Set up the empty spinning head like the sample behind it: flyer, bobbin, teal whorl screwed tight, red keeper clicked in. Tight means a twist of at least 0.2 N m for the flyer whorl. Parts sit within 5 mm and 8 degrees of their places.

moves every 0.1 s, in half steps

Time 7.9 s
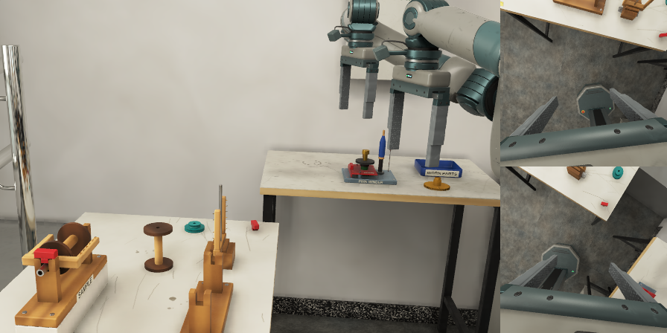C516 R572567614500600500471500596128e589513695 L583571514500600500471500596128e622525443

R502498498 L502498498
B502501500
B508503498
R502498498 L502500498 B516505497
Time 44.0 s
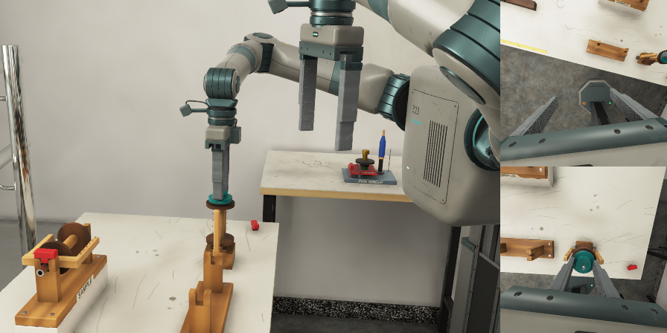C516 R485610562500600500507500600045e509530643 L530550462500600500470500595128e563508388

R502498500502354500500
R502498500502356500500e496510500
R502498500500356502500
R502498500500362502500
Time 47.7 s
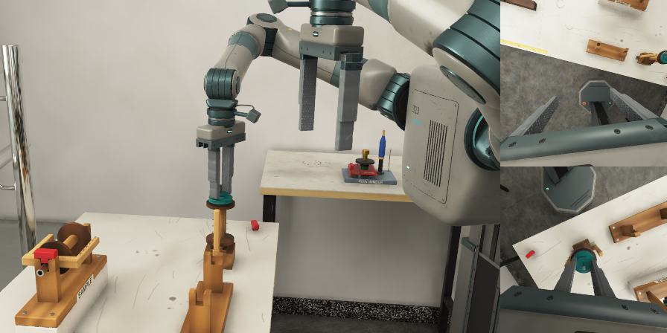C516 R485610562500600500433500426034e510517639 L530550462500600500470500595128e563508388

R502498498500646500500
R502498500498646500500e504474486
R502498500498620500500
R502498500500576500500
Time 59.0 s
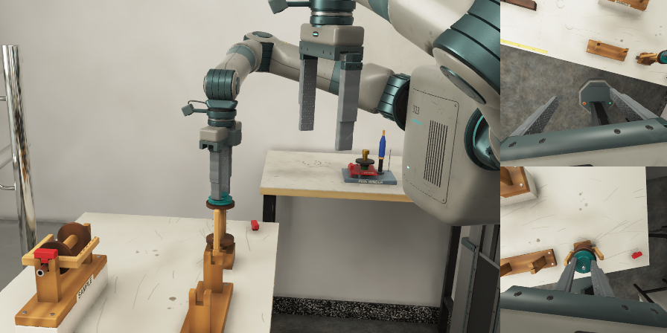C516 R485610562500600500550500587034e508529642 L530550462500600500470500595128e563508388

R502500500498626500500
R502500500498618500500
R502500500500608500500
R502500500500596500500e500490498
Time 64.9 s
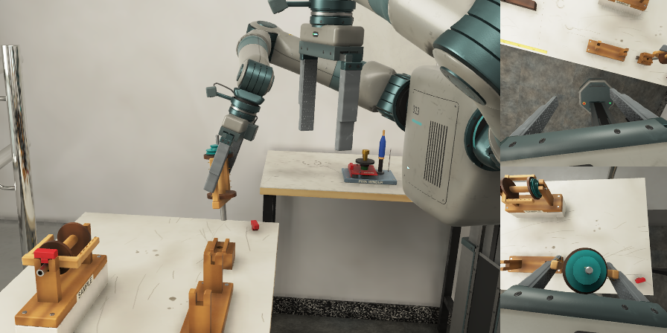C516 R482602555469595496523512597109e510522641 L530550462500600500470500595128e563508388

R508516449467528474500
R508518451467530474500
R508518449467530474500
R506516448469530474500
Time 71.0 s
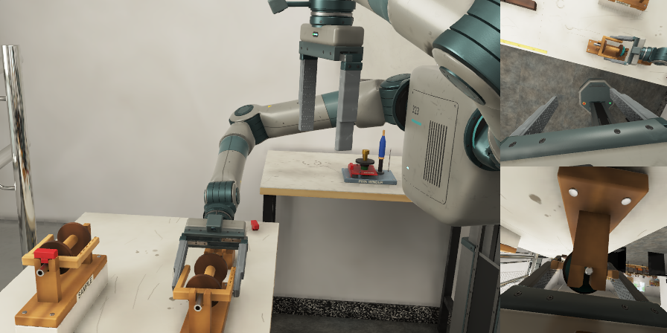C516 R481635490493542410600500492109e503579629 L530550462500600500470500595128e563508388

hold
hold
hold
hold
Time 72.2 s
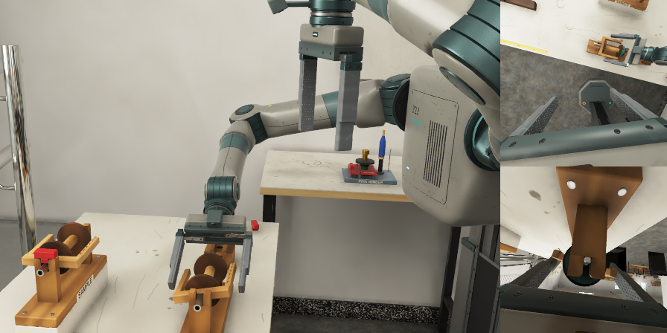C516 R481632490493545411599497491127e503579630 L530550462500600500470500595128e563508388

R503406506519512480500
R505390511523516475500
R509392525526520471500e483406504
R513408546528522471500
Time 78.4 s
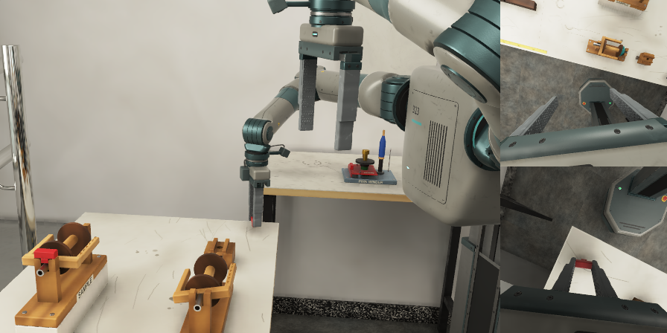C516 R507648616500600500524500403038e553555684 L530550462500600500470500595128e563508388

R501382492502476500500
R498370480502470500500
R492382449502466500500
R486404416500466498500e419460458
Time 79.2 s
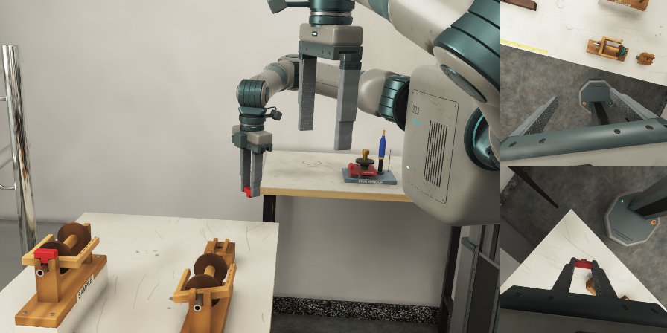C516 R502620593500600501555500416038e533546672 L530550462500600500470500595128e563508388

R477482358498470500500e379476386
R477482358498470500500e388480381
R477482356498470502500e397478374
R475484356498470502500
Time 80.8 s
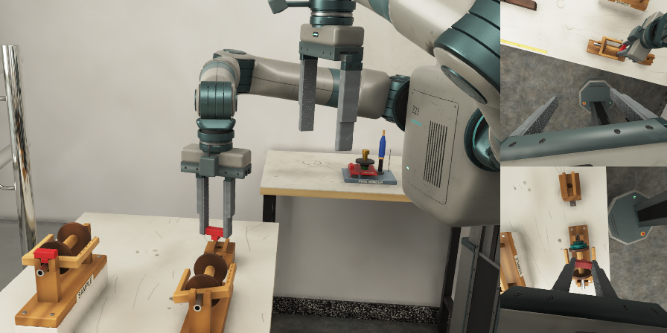C516 R485609499501600501595499470038e491537583 L530550462500600500470500595128e563508388

R476488368498472502500
R478498382498472502500
R484514415498476502500
R488530448498480502500
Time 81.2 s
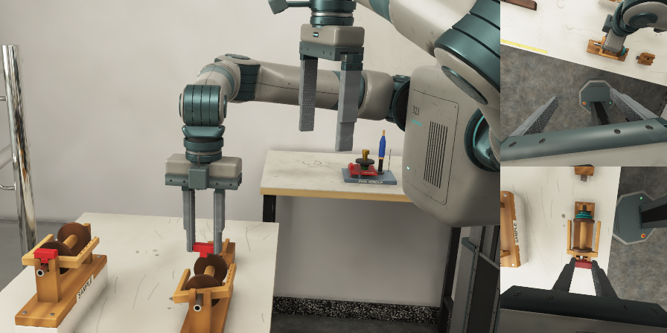C516 R481609478501600501599499485038e493539562 L530551461500600500470500595128e563508388

R493534477498486502500
R497528494
R500514500500496502500
R502506502
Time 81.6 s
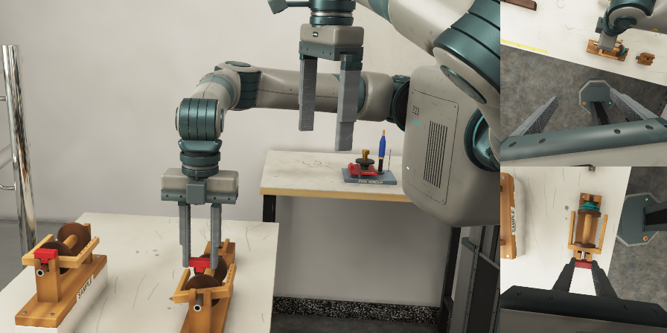C516 R480614475500600500600500491038e494542559 L530550462500600500470500595128e563508388

hold
hold
hold
hold
hold
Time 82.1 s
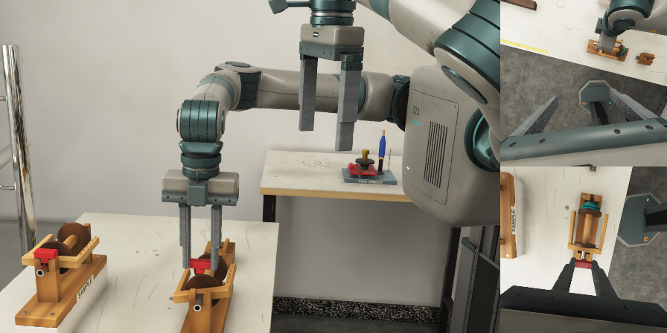C516 R480614475500600500600500492038e494542559 L530550462500600500470500595128e563508388

hold
R503498506
hold
R501498506
hold
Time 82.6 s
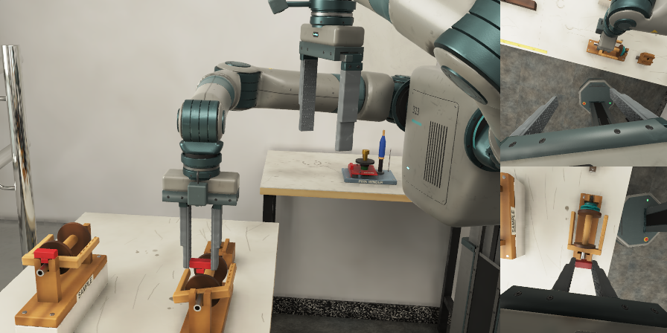C516 R480614476500600500600500492038e494542560 L530550462500600500470500595128e563508388

hold
hold
R501508504
R501520504
R501536504
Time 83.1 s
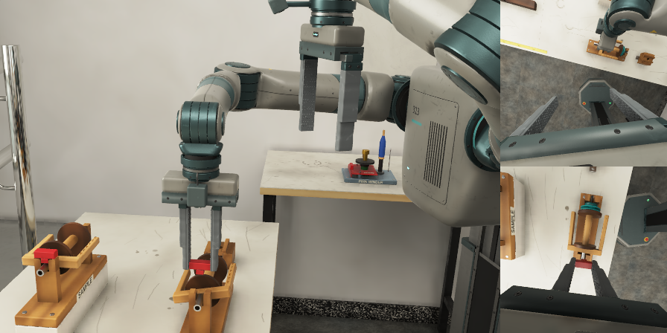C516 R480616476500600500600500491038e493543560 L530550462500600500470500595128e563508388

R502544502
R502542502
R502538502
R502532502
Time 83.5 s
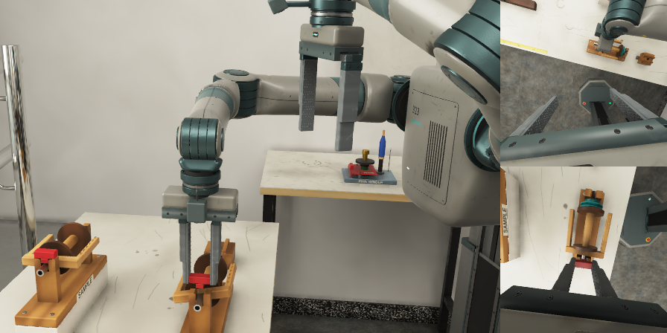C516 R480623476500600500600500491038e493547560 L530550462500600500470500595128e563508388

R502528502
R502526502
R502526502
R502524502
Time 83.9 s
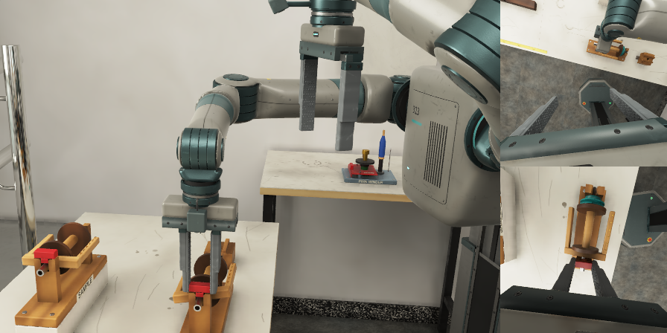C516 R480627476500600500600500491038e493550559 L530550462500600500470500595128e563508388

R501530504
hold
R501528504
hold
hold
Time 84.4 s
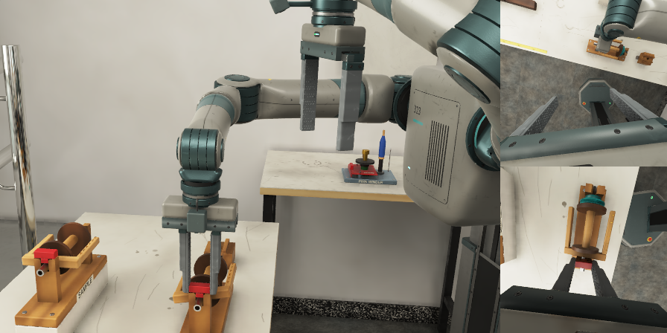C516 R480627476500600500600500491038e493550559 L531550462500600500470500595128e563508388

R501518504
R501508504
R501502504
R501496504e500494496
R501494504e500494496
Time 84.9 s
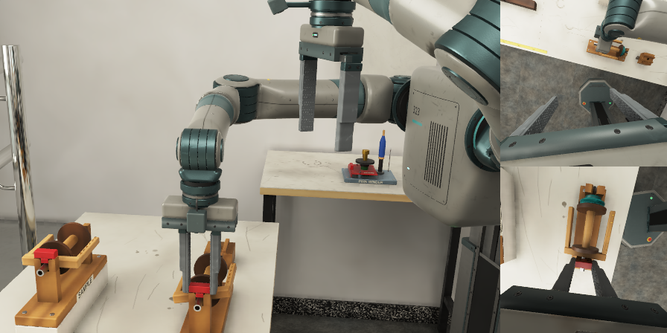C516 R480627476500600500600500491038e493550559 L530551462500600500470500595128e563508388

Re500496496
hold
hold
hold
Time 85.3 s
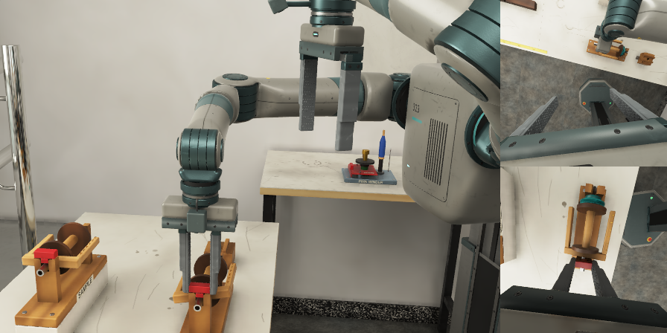C516 R480627476500600500600500491038e493549560 L530550462500600500470500595128e563507388

hold
R501494504500500500523
hold
hold
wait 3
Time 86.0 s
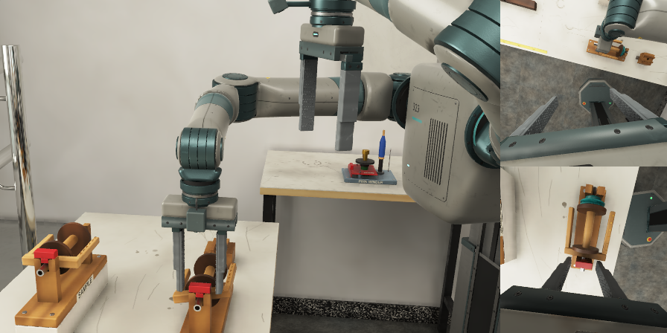C516 R480626476500600500600500491061e493549560 L530550462500600500470500595128e563507388

hold
hold
R502492500
R504480502
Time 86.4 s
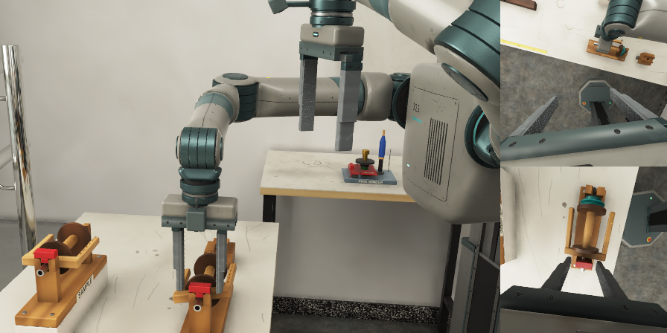C516 R480626476500600500600500491061e493549560 L530550462500600500470500595128e563507388

R504454502
R504422502
R502396502
R502382502
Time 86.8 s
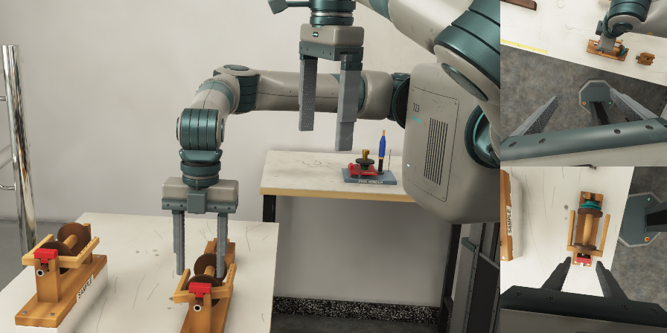C516 R480616476500600500600500491061e493543560 L530550462500600500470500595128e563507388

R502388502
R502406502
R502430502
R501454504
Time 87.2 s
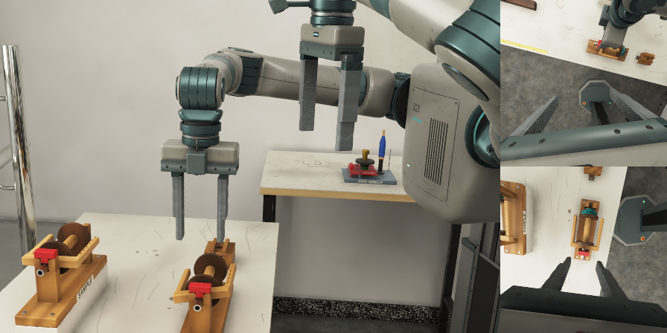C516 R480600476500600500600500492061e494534560 L530550462500600500470500595128e563507388

R501474504
R502486502
hold
hold
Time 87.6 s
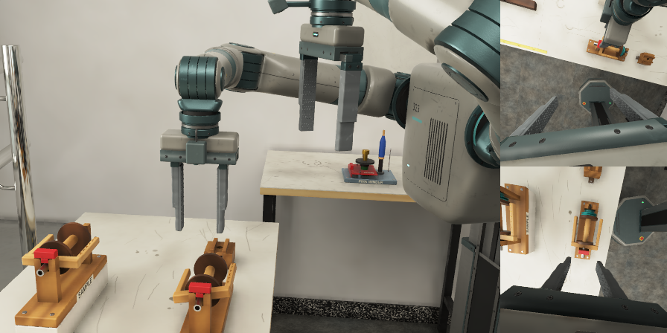C516 R480596476500600500600500491061e495532560 L530550462500600500470500595128e563507388

hold
hold
hold
hold
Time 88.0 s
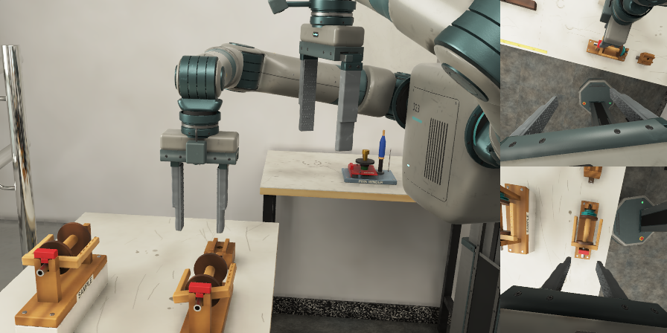C516 R480596476500600500600500491061e495532560 L530550462500600500470500595128e563507388

hold
hold
hold
hold
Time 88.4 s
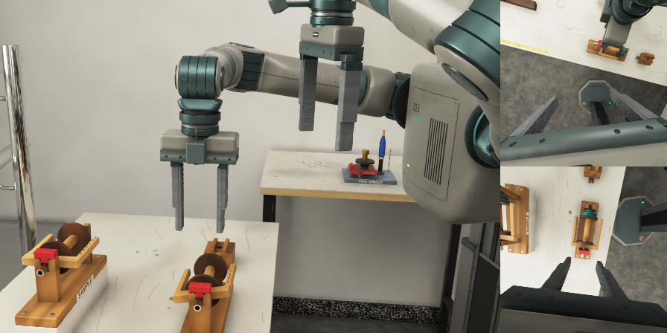C516 R480596476500600500600500491061e495532560 L530550462500600500470500595128e563507388

done
